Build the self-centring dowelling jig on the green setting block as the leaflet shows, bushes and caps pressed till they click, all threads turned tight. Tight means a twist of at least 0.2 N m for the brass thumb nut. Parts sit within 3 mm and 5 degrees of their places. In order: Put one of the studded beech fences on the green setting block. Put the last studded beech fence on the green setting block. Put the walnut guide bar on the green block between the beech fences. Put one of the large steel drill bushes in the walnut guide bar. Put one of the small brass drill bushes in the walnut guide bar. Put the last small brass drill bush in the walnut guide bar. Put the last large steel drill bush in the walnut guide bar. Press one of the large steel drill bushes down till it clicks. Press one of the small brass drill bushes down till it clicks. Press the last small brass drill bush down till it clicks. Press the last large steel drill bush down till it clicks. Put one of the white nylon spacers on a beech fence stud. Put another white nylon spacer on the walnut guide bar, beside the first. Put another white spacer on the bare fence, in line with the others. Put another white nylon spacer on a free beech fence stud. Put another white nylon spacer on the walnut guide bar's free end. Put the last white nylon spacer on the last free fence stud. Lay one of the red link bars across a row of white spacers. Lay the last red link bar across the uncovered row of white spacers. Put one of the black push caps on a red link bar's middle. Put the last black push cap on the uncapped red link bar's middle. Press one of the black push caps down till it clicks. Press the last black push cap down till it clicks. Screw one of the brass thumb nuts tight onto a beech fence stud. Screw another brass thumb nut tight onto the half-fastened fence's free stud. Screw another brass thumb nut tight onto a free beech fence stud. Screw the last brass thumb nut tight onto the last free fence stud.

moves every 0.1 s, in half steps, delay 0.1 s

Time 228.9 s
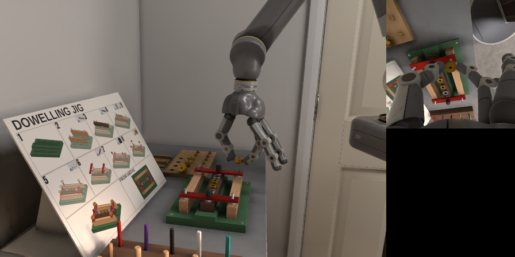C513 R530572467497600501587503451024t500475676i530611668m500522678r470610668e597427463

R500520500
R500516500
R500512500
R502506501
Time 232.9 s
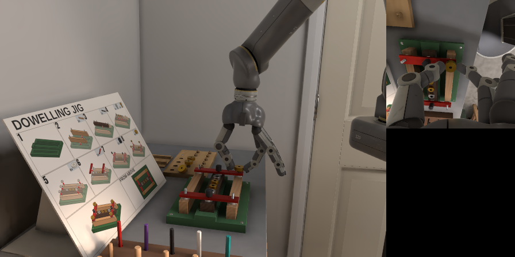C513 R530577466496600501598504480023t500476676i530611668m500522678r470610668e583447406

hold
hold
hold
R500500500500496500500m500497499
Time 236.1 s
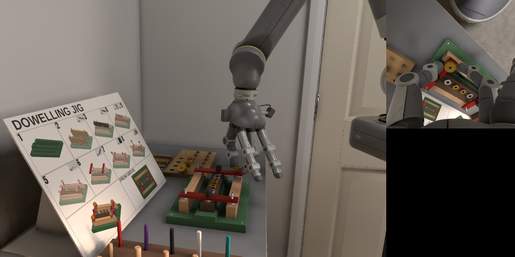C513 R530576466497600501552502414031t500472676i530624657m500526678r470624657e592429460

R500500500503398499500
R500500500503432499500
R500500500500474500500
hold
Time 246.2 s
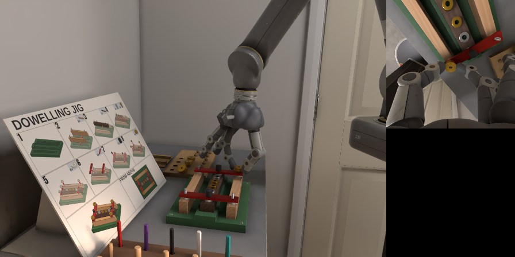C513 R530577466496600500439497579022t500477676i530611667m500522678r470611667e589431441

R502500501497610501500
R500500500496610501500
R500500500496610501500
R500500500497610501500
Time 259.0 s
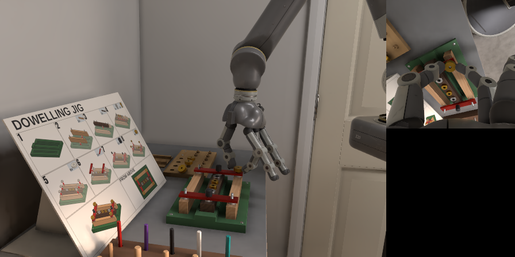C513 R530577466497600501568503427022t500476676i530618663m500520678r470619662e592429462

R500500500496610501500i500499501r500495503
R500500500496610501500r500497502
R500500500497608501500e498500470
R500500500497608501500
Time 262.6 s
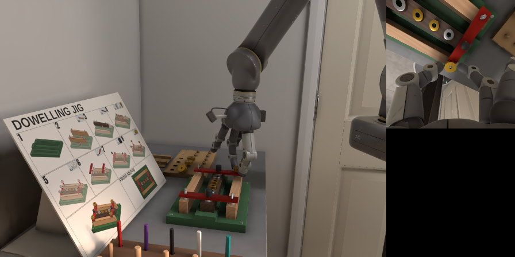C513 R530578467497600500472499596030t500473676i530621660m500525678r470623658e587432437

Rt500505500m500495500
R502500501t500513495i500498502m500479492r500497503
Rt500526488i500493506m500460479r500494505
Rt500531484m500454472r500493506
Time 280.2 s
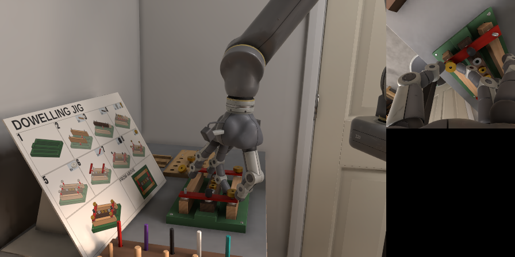C513 R521577425496600501447497585022t500476676i530610668m500522678r470611668e590435422

R500500500496606501500
R501500498497608501500
R500500500497608501500
R500500500497606501500
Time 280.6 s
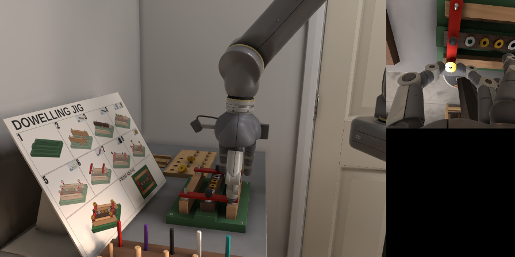C513 R521577425497600501527500596022t500476676i530610668m500522678r470611668e593439411

R500500500497606501500
R500500500497608501500
R500500500497600501500
R500500500497560501500
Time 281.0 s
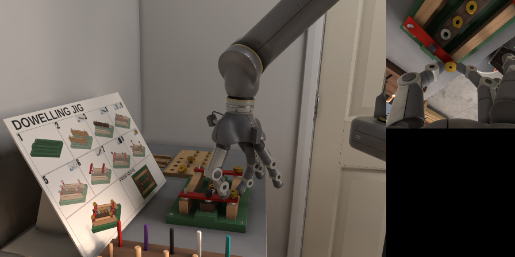C513 R521577425497600501590502544022t500476676i530610668m500521678r470611668e595445399

R500500500497520501500
hold
hold
R500500500500494500500t500502500
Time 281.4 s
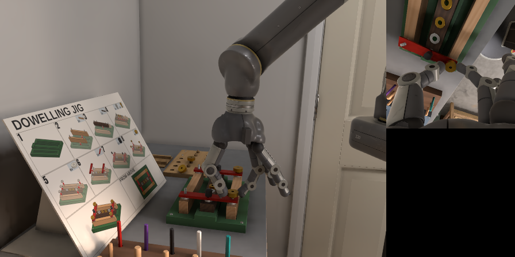C513 R521577425496600500598504518022t500476676i530610668m500522678r470611668e596447396

R502500501503482499500t500501500m500499500
R502500501503444499500t500499500m500501500
R500500500503408499500t500498500m500503500
R499498502503392499500t500497500m500504500
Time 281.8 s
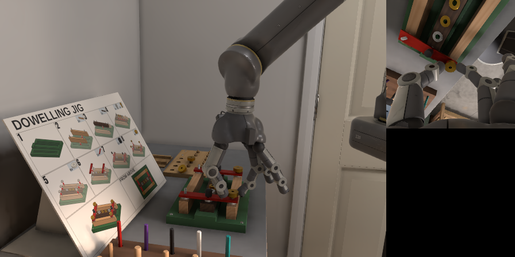C513 R521577425497600501592503538023t500475676i530610668m500522678r470611668e596445399

R500498500503388499500
R500500500504390499500t500498499
R500500500504390499500t500499500i500506496m500501500r500506496
R500500500503390499500i500510493r500510493
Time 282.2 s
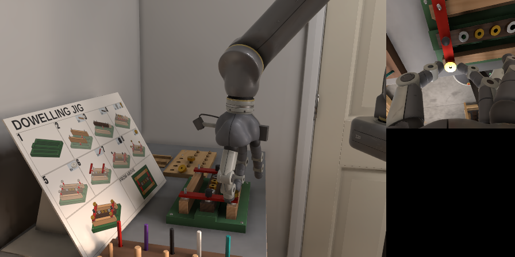C513 R521577425497600501532500595030t500473676i530610668m500525678r470611668e593439411

R500498500503390499500i500511492r500511492
R500498500503390499500i500508494r500508494
R500500500503390499500i500505496r500504496
R499500502503390499500r500502498
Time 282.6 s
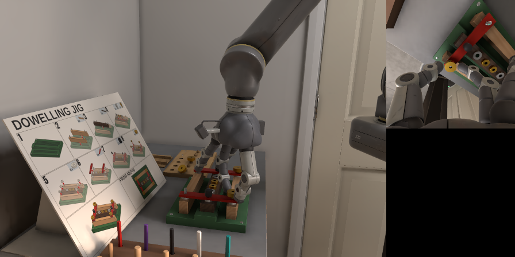C513 R521577425497600501449497586031t500472676i530622660m500526678r470622659e591435421

R501500503504390499500i500501499r500503497
R502500501504390499500
R501500498503390499500
R500500500503390499500i500502498r500505496
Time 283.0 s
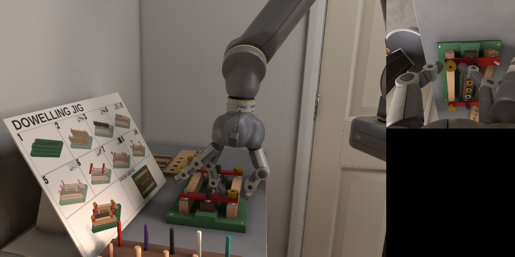C513 R521577425496600501402496518031t500472676i530623658m500526678r470621660e589433429

R499500502504390499500
R500500500504390499500r500502498
R500500500503390497500
R499500502503392497500
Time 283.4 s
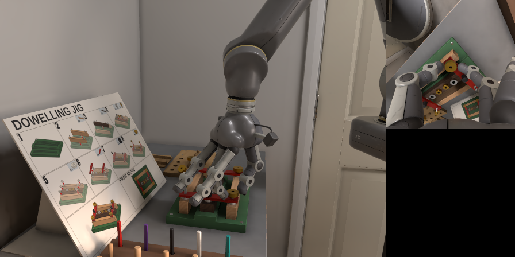C513 R521577425496600501423497437031t500472676i530623659m500526678r470625657e587433436

R500500500504390499500
R500498500504390499500
R500498500503390499500e495500521
R500500500503390499500
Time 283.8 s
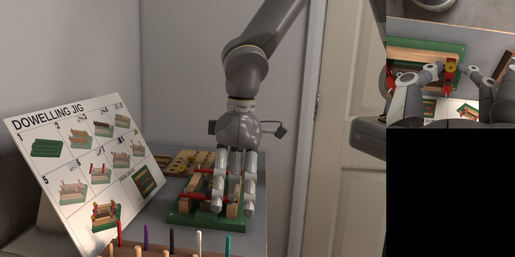C513 R521577425497600501508501400031t500472676i530623659m500526678r470625657e585432444

R500502500504390499500
R500500500504390499500
R500500500503390499500
R500500500503390499500
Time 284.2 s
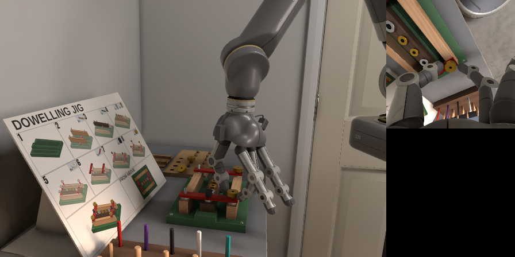C513 R521577425496600501574503432031t500472676i530623659m500526678r470625657e584433448

R500500500504398499500
R500500500503436499500
hold
hold
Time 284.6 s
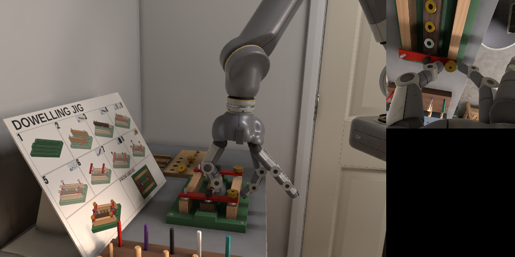C513 R521577425497600501600503496031t500472676i530623659m500526678r470625657e582434453

hold
Rt500505500i500502498m500495500
R500500500500504500500
R500500500500508500500t500501500m500499500
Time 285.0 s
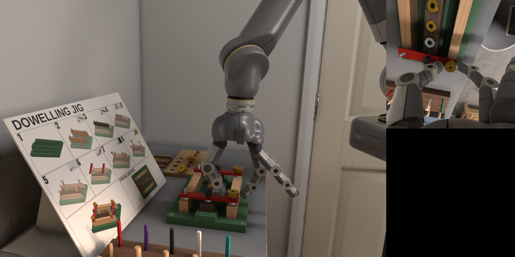C513 R521577425497600501600503497029t500473676i530623659m500525678r470625657e582434454

R500500500500516500500t500503499i500501499m500496498r500497503
R500500500497552501500i500498501r500493506
R500500500497592501500t500504499i500497502m500495499
R500498500497608501500i500498502
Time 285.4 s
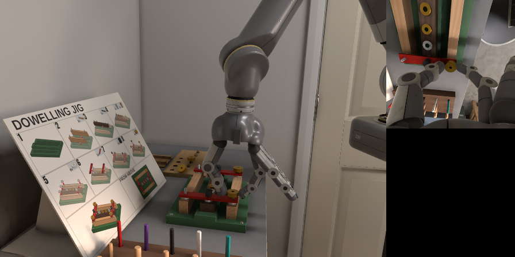C513 R521577425497600501597503476024t500475676i530620661m500522678r470622659e582433452

R500500500496612501500i500501500r500495503
R502500501496612501500r500495504
R502500501497610501500i500501499m500496499r500494504
R500500500497610501500i500498501
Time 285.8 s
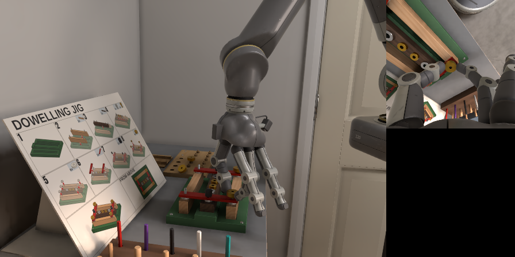C513 R521577425497600501546502411022t500476676i530616664m500522678r470615665e584433446

R500500500496610501500i500496503e509500467
R499500502496610501500
R500500500497612501500i500496503
R500500500497612501500
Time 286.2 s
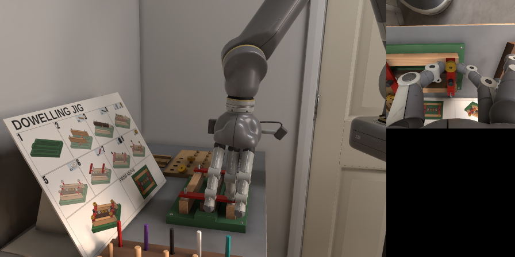C513 R521577425497600500463499407022t500476676i530614666m500522678r470611667e586433439

R500500500496610501500i500499501r500499500
R500500500496610501500
R502500501497610501500
R502500501497610501500i500502498
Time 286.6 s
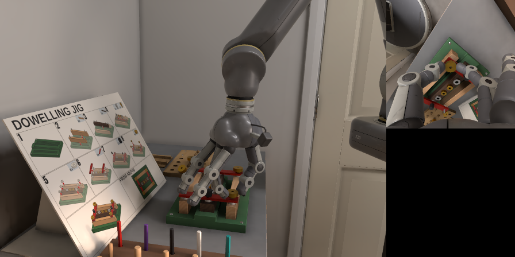C513 R521577425497600500405497468022t500476676i530612667m500522678r470610668e587433433

R502500501497610501500
R500500500496610501500
R500500500496610501500i500498501
R500500500497612501500e511508457
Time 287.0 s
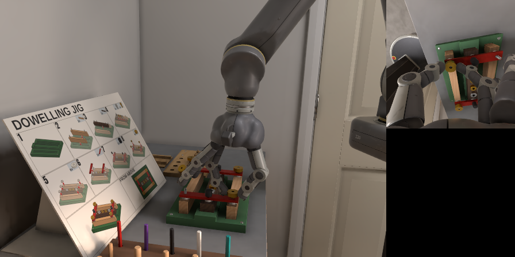C513 R521577425497600501414497550022t500476676i530613666m500522678r470610667e589434427

R500500500497612501500
R500500500497610501500
R500500500497610501500
R500500500497610501500
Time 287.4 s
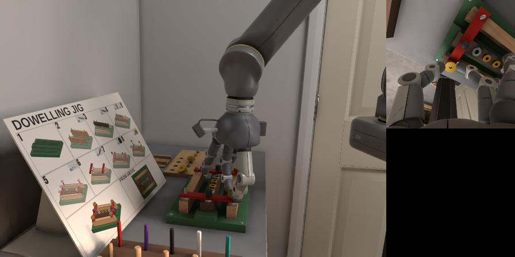C513 R521577425497600501483499598022t500476676i530611667m500522678r470610667e591436417

R500500500497610501500
R500500500497610503500
R500500500497610503500
R500500500496610501500
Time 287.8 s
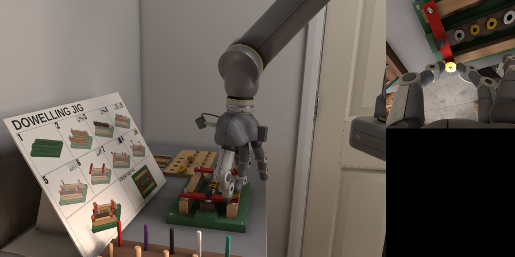C513 R521577425497600501563502577022t500476676i530611667m500522678r470610667e594440407

R500500500496602501500
R500500500498562499500
R500500500500520500500
hold
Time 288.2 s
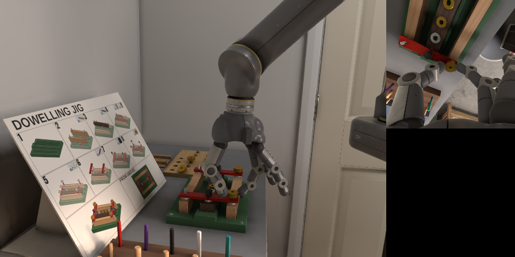C513 R521577425497600501598503519022t500476676i530611667m500521678r470610667e596446397

hold
R502500501500494500500t500502499m500497499
R502500501500482500500t500501500m500499500
R502500501503444499500t500499500m500501500
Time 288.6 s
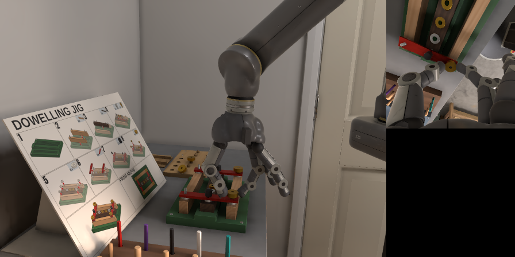C513 R521577425496600501598503521023t500476676i530611667m500521678r470610667e596446398

R500500500504406499500t500498500m500503500
R500500500503392499500t500496500m500504500
R499500502503390499500
R500500500504390499500
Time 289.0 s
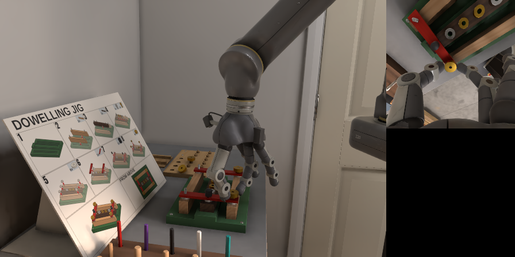C513 R521577425497600501561501579028t500473676i530611667m500525678r470610667e593440409

R500498500504390499500i500505496m500501500r500506496
R500498500503390499500i500509493r500509494
R500500500503390499500i500511492r500511492
R500500500504388499500
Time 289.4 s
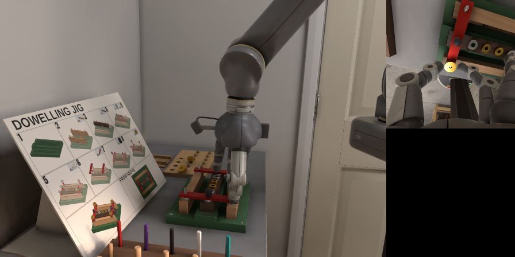C513 R521577425496600501491499600031t500472676i530615664m500526678r470615664e592436417

R500500500504390499500i500505496r500506495
R502500501503390497500i500502498r500504497
R500500500503390497500
R500500500503390499500
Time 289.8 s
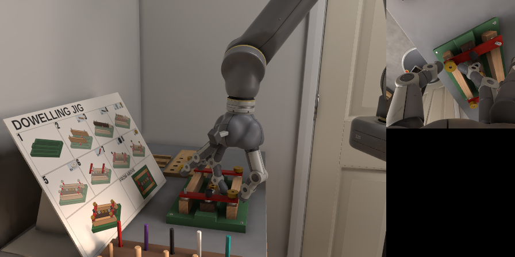C513 R521577425497600501418497557031t500472676i530623658m500526678r470623658e589434426

R500500500503390499500i500501499
R501500503503390499500
R499500502504390499500e494498523
R500500500504390499500
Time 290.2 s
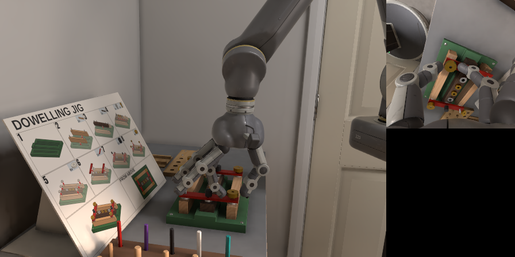C513 R521577425497600501403497475031t500472676i530624657m500526678r470624657e587433433

R501500498503390499500
R499500502503390499500
R499500502504390499500
R500500500504390499500
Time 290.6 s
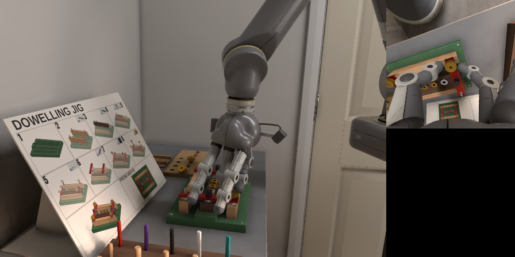C513 R521577425496600501465499406031t500472676i530625657m500526678r470624657e585433441

R501500498503390499500
R500500500503390499500
R499500502504390499500
R500500500504390499500
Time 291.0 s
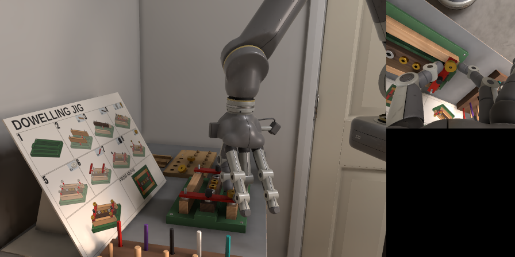C513 R521577425496600500539502408031t500472676i530625657m500526678r470624657e584433446

R500500500504390499500e493502521
R500500500504390499500
R500500500503398497500
R500500500503438499500
